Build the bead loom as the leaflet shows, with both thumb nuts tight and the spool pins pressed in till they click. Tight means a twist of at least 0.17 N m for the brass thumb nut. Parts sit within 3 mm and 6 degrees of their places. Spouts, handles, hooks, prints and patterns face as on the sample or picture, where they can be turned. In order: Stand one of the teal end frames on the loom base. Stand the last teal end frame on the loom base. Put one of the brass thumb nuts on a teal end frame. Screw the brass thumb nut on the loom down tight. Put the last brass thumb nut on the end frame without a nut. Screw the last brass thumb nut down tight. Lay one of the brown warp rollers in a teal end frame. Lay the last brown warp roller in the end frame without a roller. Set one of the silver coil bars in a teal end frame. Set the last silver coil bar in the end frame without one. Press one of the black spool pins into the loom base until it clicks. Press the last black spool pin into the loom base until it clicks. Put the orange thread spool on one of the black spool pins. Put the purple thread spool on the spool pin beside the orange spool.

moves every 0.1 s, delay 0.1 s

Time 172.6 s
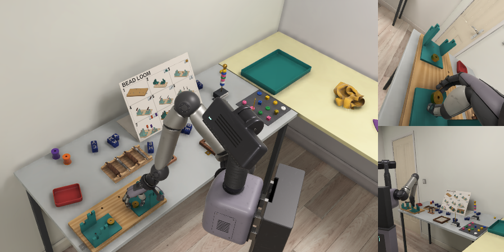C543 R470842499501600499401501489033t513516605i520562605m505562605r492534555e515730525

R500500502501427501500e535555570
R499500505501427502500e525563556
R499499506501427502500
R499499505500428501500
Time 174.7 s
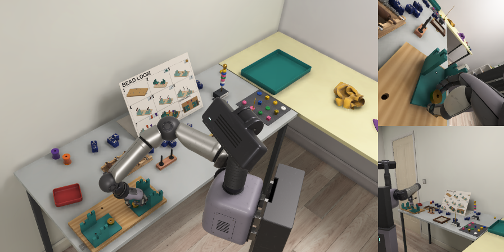C543 R470842500500600500595500530033t513516605i520562605m505562605r492534555e500761526

R501499499500503500500t500505500i500494500m500495500
R500500499500504500500t499504500i500494500m500495500
R500500499500506500500t499504500i500494500m500495500
R500500499500512500500t500501500i500498500m500499500
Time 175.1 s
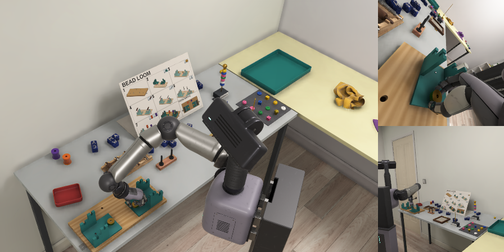C543 R470842500500600500596500526023t513521605i520556606m505556605r492534555e501761526

R500500499500530500500t501505499i500497499m500498499
R500500499500549500500t501510497i499495498m500496498r500500498
R500500500500563500500t502512497i499493498m500495498e519506530
R500499500500569500500t502510497i499494498m500497498r500500497
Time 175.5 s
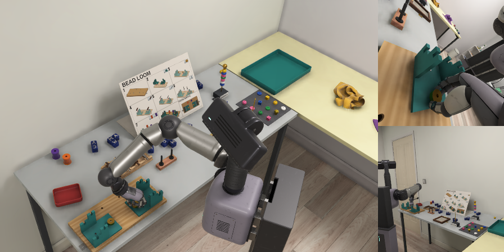C543 R470842500500600500600500491020t512522604i520556606m505555605r492534554e502762529

R501499500500571500500
R501499500500572500500t503510498i499494498m500497499r500500498
R501499500500573500500t504510498r500500498
R501499500500573500500r500500498
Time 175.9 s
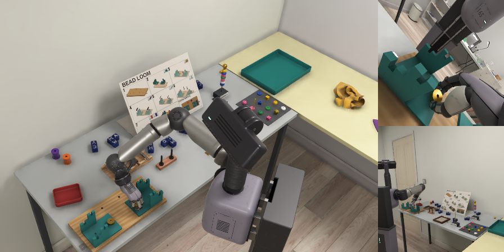C543 R470842500500600501563501423020t511523604i520555605m505555604r492534552e510762541

R501499499499573500500
R501499499499573500500m500496499r500500498
R501499498499573500500
R502499497499572500500
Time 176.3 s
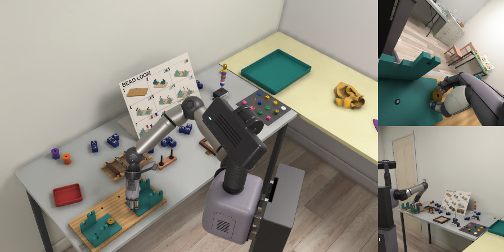C543 R470842500500600501486501401020t512523604i520556605m505555605r492534549e522757551

R502499497499572500500i499493498r500501498
R502499497499572500500
R502499499500573500500t505512497i499496499m500498499
R502499500502573500500
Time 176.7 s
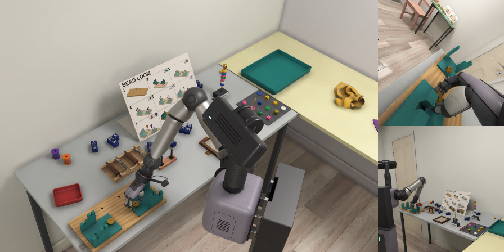C543 R470842499501600498419500442020t510520605i520553605m505553604r492535547e523740543

R502499501503573500500t508513497m500499499r500501500e465470413
R502499501503572500500
R502499500503571500500
R502499500503569501500e482497424
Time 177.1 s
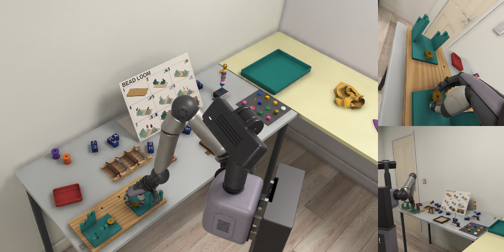C543 R470842500501600498402501519021t512521604i520555605m505555604r492536547e513728517

R500499499502569501500e485506458
R500499498501570500500e486515486
R501500498500571499500
R501500498500572498500
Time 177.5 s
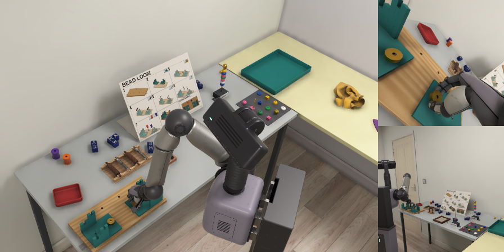C543 R470842500498600500444499583021t514521605i520555605m505554604r492536547e508729500

R501500497500572498500
R500500497500571499500
R500500497499554499500t503512497i499495499m500498500
R500500498499532499500
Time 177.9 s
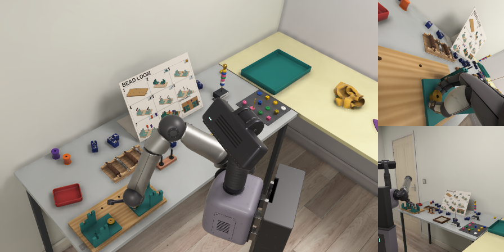C543 R470842500499600501512500599021t514522604i520555605m505555604r492536547e503737501

hold
hold
Rt502507499i500495499m500498500
hold
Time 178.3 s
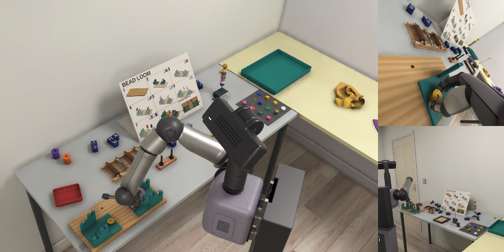C543 R471842500500600500539500592021t514522604i520556606m505555605r492536547e501740503

R500499499500499500500t501504499i500497499m500499499
R500499499500496500500t500501500i499499500m500500499
R499500499500486500500t500499500i499501500m500501500
R499500500500466500500t500498500i499503500m500503500
R500500500500446501500t500496500i500504500m500504501e511478489
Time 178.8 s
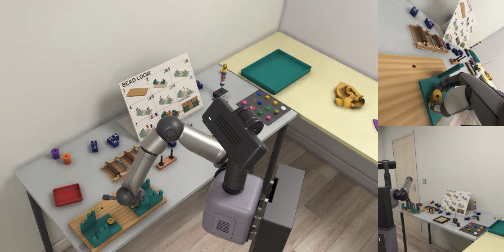C543 R470842500500600500535500594023t514521605i519557606m505556605r492536547e501740503

R500499500500434500500t500495500i500505500m500505500r500500501
R501499499500429500500t499497500r500499504
R501499499501428500500t499498500r500499504
R502499498500427499500i501500500r500499505e516483514
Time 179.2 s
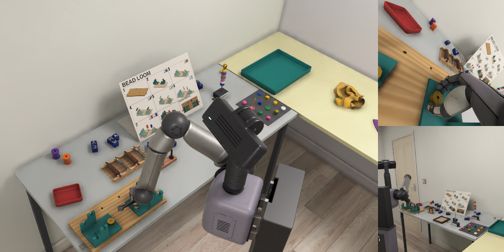C543 R470842500499600500461500592033t513517605i519563606m505561605r492535549e505732500

R503500498500427499500r500499504
R502500498500427499500r500499504
R502500498499426500500
R501499497499426500500
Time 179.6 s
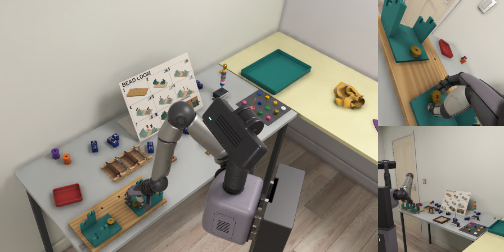C543 R470842500501600500406500534033t513516605i520562606m505562605r492534555e510728508

R501499498499426501500
R501499499500426501500
R501500501500426502500
R500500503501427502500e534559568
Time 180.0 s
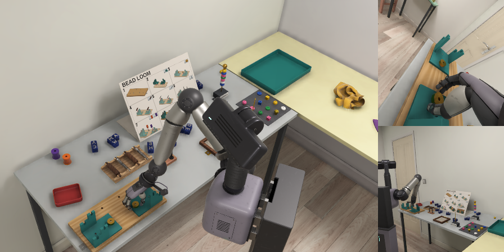C543 R471842498501600499412501453033t513516605i520562606m505562605r492534555e518733533

R499500506501428502500
R498499506501428502500
R499499505500428501500
R500499502500427500500
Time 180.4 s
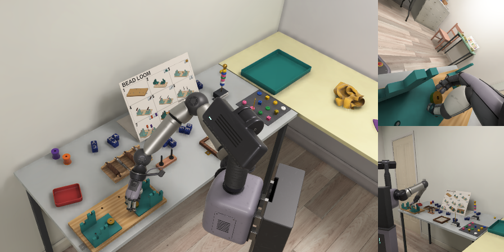C543 R470842499500600501474501403033t513516605i520562606m505562605r492534555e525752551

R501499500499427499500
R501498498499427499500
R501498498499427499500
R501498498500427500500
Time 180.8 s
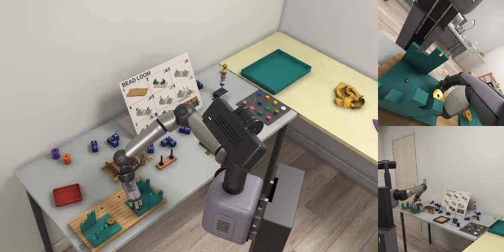C543 R470842500500600500553501415033t513516605i520562606m505562605r492534555e515762546

R501499499500426500500
R501499499500427500500
R501499499500427499500
R501499499501436499500
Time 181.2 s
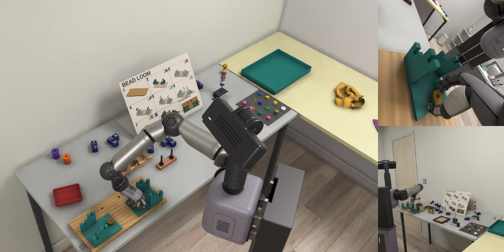C543 R470842500499600500596501472033t513516605i520562606m505562605r492534555e504763534

R500499499501456499500
hold
hold
hold
